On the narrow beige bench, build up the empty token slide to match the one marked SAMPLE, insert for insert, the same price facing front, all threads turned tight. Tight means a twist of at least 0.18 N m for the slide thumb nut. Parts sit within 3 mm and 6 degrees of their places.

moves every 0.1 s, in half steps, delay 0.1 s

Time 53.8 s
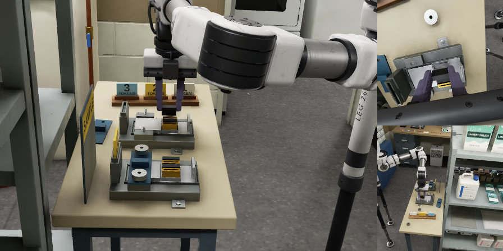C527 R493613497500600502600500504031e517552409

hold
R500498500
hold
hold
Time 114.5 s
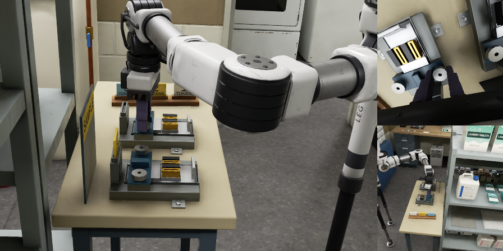C527 R481617480499600500485500401025e522563400

R500502500500590500510
R500502500500564500508
R500502500500518500500
R500502500500456500500
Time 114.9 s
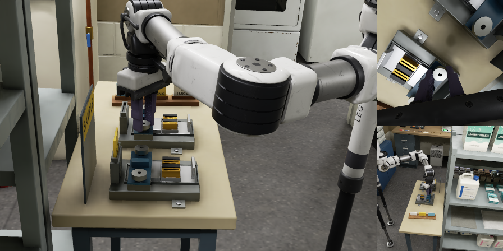C527 R481617480500600500439500421026e522564400

R500500500500408500500
R500498500500388500500e500496500
R500500500500384500500
R500500500500384500500
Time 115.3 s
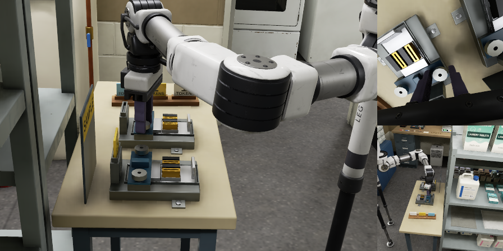C527 R481617480499600500489500401033e522563400

R500500500500384500500
R500500500500382500500
R500500500502382499500
R500500500502384499500
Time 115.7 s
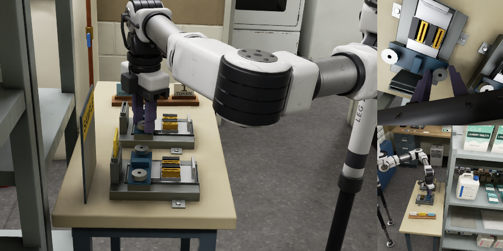C527 R481617480499600499569500428033e522560400

R500500500500384500500
R500500500500384500500e502490499
R500500500500384500500
R500500500500384500500
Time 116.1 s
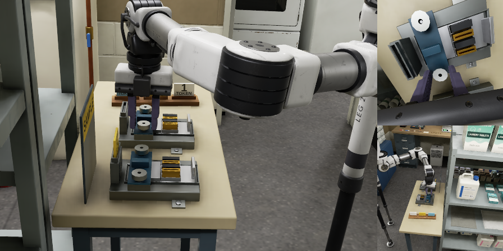C527 R481617480499600499600501507033e523558400

R500500500500384500500
R500500500500384500500
R500500500500384500500e502490499
R500500500500384500500
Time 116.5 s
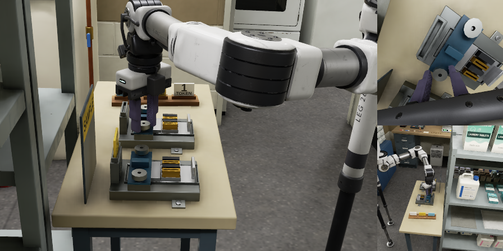C527 R481617480500600499559501581033e523554401

R500500500501384502500
R500500500501384502500
R500500500502384499500
R500500500502384499500
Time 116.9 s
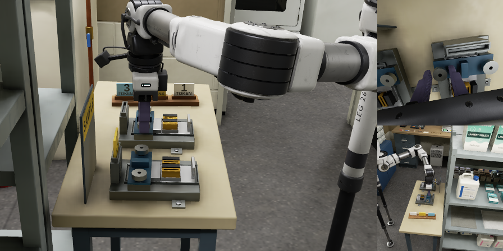C527 R481617480499600499476500597033e523551401

R500500500500384500500
R500500500500384500500
R500498500500392500486
R500500500500432500500
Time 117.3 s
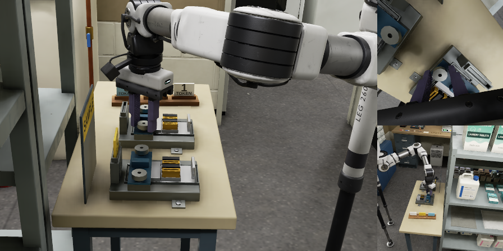C527 R481617480499600500410499545033e524546402

R500500500500474500500
hold
hold
hold
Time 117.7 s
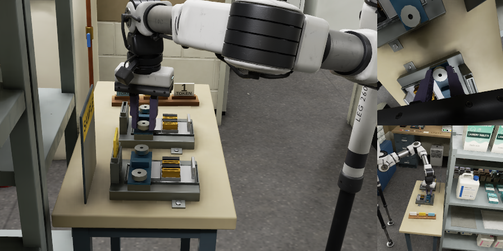C527 R481617480499600499401499515025e524544402

R500500500500500500492
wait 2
R500500500500548500500e499516494
R500500500500598500500
R500500500500616500500
R500500500500616500500
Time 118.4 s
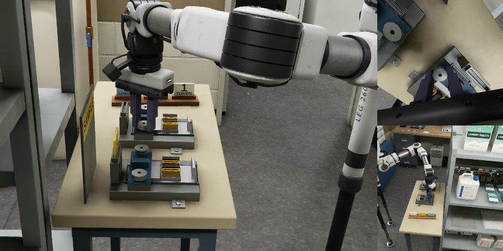C527 R481617480499600500418500558025e524547402

R500500500500616500500
R500500500500610500500
R500500500500584500500e498518496
R500500500498556501500
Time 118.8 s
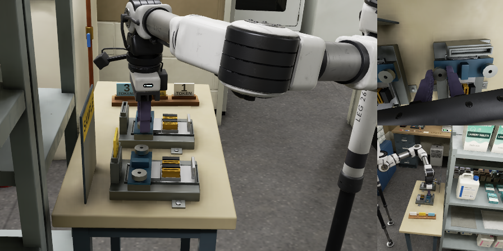C527 R481617480500600500487500599025e524551401

R500500500498542501500
R500500500500538500500
R500500500500538500500
R500500500500544500500
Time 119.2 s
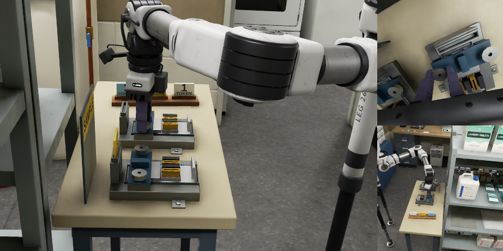C527 R481617480499600500519500598025e523553400

R500500500500570500500
R500500500500598500500
R500500500500612500500
R500500500500616500500e497520499
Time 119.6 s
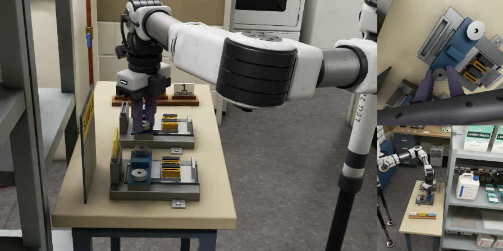C527 R481617480500600500571500571025e523555400

R500500500498618501500
R500500500498618501500
R500500500500616500500
R500500500500616500500
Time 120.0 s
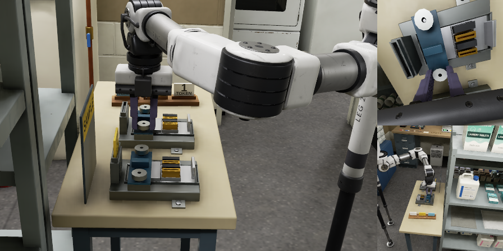C527 R481617480500600499600500491025e523558400

R500500500500616500500
R500500500500616500500
R500500500500616500500e499518498
R500500500500612500500
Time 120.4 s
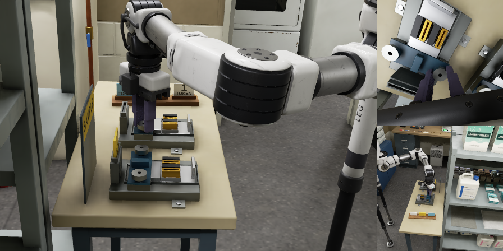C527 R481617480500600499557500418025e522560400

R500500500500584500500
R500500500500554500500
R500500500500542500500
R500500500500540500500
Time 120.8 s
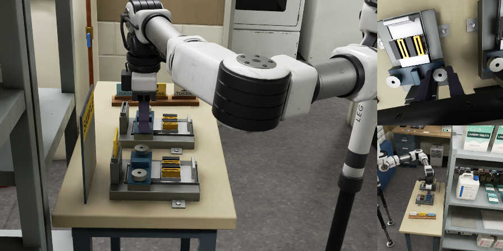C527 R481617480500600499504500400025e522563400

R500500500500538500500
R500500500500542500500
R500500500500570500500
R500500500500592500510
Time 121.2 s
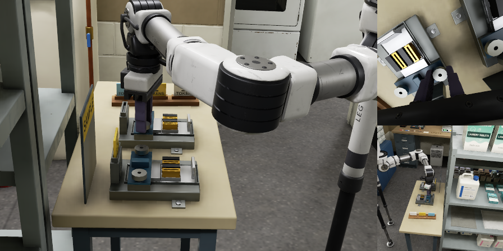C527 R481617480500600500471499404025e522563400

R500500500500566500508
hold
R500500500500488500500
R500500500500468500500
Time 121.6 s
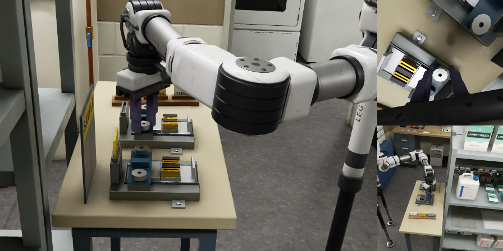C527 R481617480500600500438499421033e522564400

R500500500500462500500
R500500500500462500500
R500500500500462500500e500502500
R500500500500456500500
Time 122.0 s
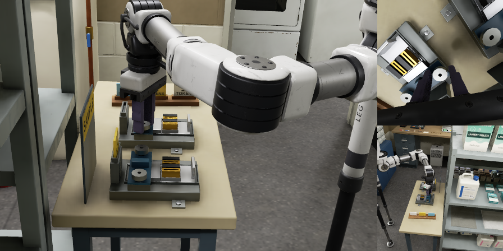C527 R481617480500600499462499407033e522563400

R500500500500428500500
R500500500500400500500
R500500500500388500500
R500500500500384500500e500496500
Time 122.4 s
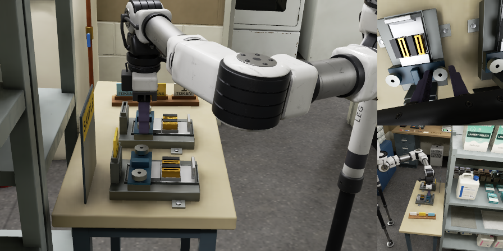C527 R481617480500600499521499402033e522562400

R500500500500384500500
R500500500502384499500
R500500500500384500500
R500500500500384500500
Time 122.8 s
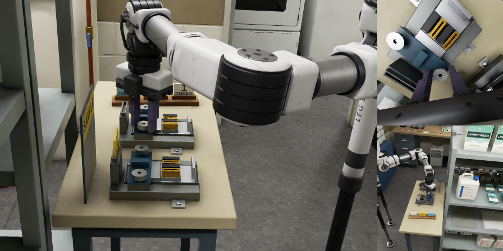C527 R481617480500600500588500453033e522560400

R500500500501384502500
R500500500500384500500
R500500500502384499500
R500500500500384500500
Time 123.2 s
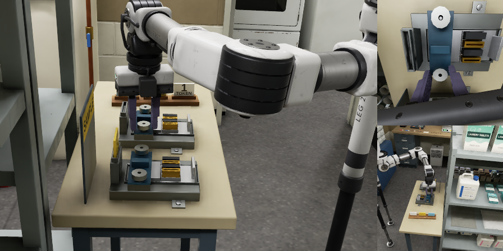C527 R481617480500600499593501538033e523557400

R500500500500382500500e502492499
R501500502500384500500
R500500500500384500500
R500500500500384500500
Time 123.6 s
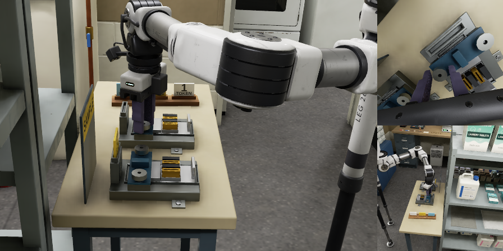C527 R481617480500600499531501595033e523555401

R500500500500384500500
R500500500500384500500
R500498500500384500500
R500498500500384500500
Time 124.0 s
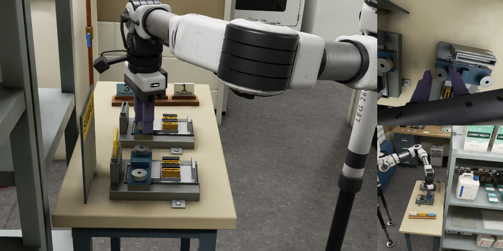C527 R481617480500600499447500585033e523550401

R500498500500384500500e504480503
R500498500501392502486
R500500500500430500500
R500500500500474500500
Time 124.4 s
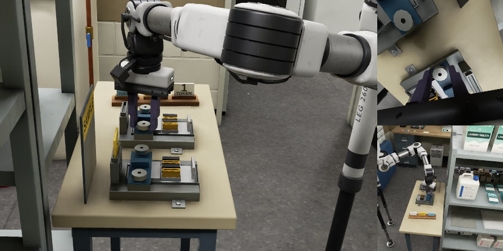C527 R481617480499600499402499520033e524546402

R500500500
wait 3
R500500500500500500492
hold
hold
R500500500500548500500
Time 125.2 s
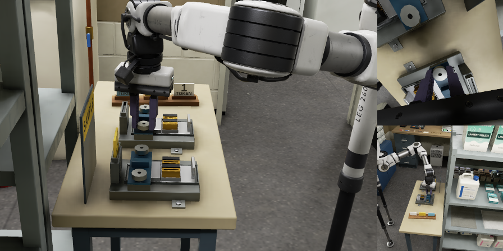C527 R481617480499600499401499515025e524545402

R500500500500596500500
R500500500500614500500e497528493
R500500500500616500500
R500500500500618500500
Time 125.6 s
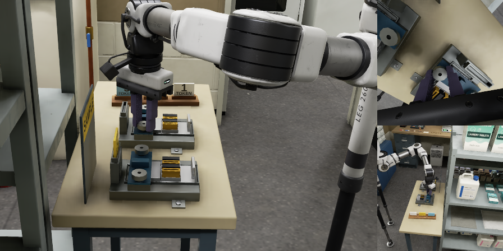C527 R481617480499600500425500566025e524548401

R500500500500616500500
R500500500500616500500
R498500501500612500500
R498500501500584500500
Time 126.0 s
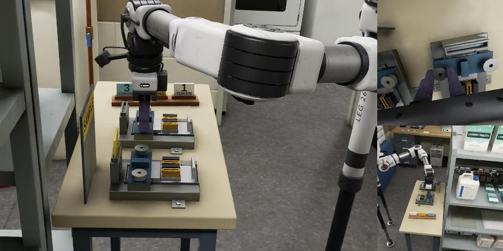C527 R481617480500600500502500600025e523553401

R498500501501554502500
R498500501501542502500
R498500501500540500500
R498500501500538500500e499512498
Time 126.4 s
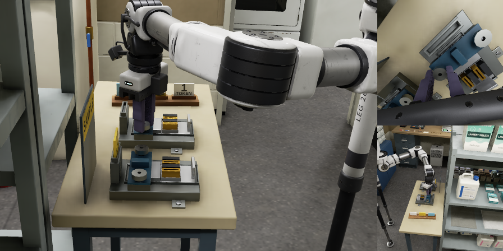C527 R481617480500600500550500587025e523554400

R498500501500542500500
R498500501501570502500
R498500501501600502500
R499500503498614501500
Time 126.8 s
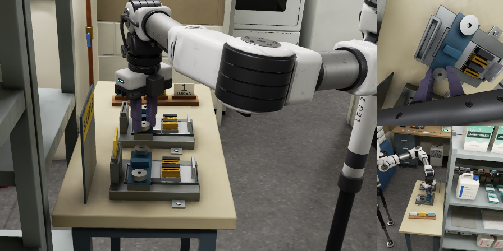C527 R481617480500600500579500561025e523557400

R499500503498616501500
R501500502501616502500
R501500502502610499500
R501500502500584500500
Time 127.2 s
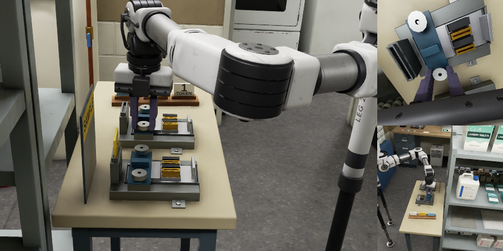C527 R481617480499600499598500480025e523559400

R501500502500556500500
R501500502500542500500e498510501
R501500502500538500500
R501500502500538500500
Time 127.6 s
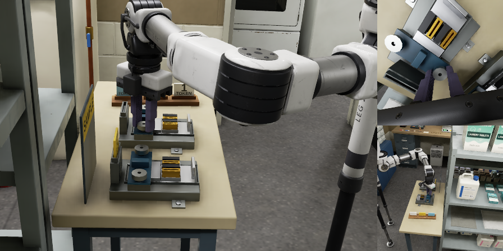C527 R481617480499600499577500436025e522561400

R501500502500544500500
R501500502500570500500
R501500502500594500500
R501500502500582500500
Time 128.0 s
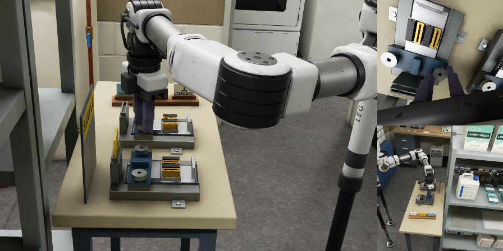C527 R481617480499600500547500412025e522562400

R501500502500556500500
R501500502500542500500
R501500502500538500500
R503500501500538500500
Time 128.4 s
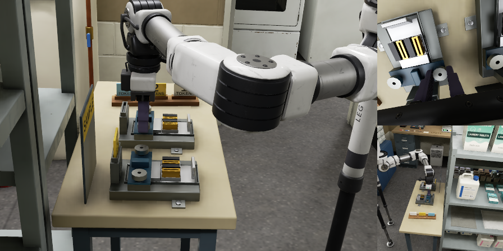C527 R481617480499600500500500400025e522563400

R502500499500544500500
R502500499500570500500e497512504
R501502502498590501510
R501500502498566501508
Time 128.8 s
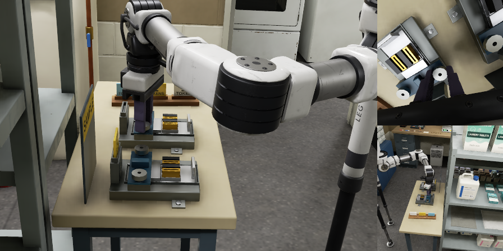C527 R481617480500600500462500407025e522564400

R500500500500518500500
R500500500500456500500
R500500500500408500500
R500500500500388500500
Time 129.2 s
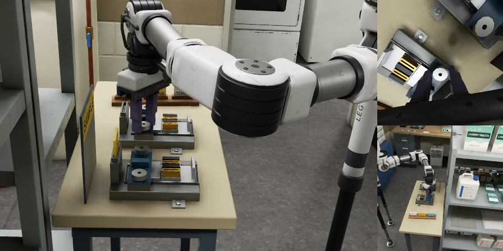C527 R481617480499600500449499414033e522564400

R499500498500384500500
R499500498502382499500
R500500500502382499500
R502500499500384500500e499496503
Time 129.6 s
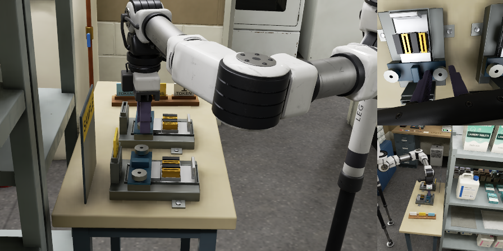C527 R481617480499600500532500405033e522562400

R500500500500384500500
R500500500502384499500
R500500500502384499500
R500500500500384500500
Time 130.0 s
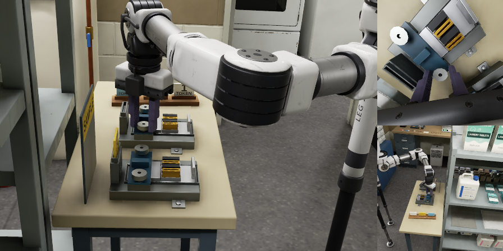C527 R481617480500600500593500463033e522560400

R500500500500384500500
R500500500500384500500
R500500500500384500500
R500500500500384500500
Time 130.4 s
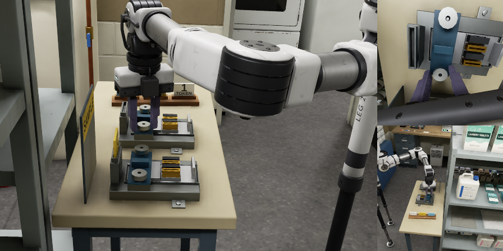C527 R481617480499600499588501548033e523557400

R500500500500384500500
R500500500500384500500e501490502
R500500500500384500500
R500500500500384500500
